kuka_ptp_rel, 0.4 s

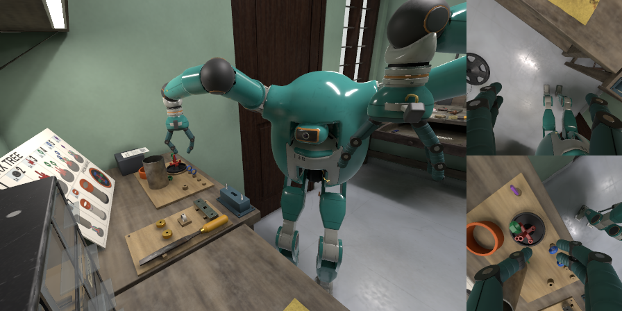R joints 132 24 104 126 74 79 -61, 262 -507 108, 0 0 -100, -51 86 0, 37, tips 0 -28 145, 12 27 147, -12 27 147. L joints 126 67 -77 100 -68 97 -27, 481 160 216, 0 0 -100, 0 -100 0, 126, tips 0 75 145, 12 -74 147, -12 -74 147. Torso joints 412. Base. Camera 938 59 415, -83 -41 -38, -41 91 -8

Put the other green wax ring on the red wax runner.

R: PTP_REL {A1 1.27, A2 -0.90, A3 -2.48, A4 -3.75, A5 -2.86, A6 2.74, A7 4.34}
R: GRIP(92.3)
R: SET_thumb({thumb_x 0.0, thumb_y -29.3, thumb_z 0.6})
R: SET_index({index_x 0.0, index_y 29.2, index_z 0.2})
R: SET_middle({middle_x 0.0, middle_y 29.8, middle_z 0.2})
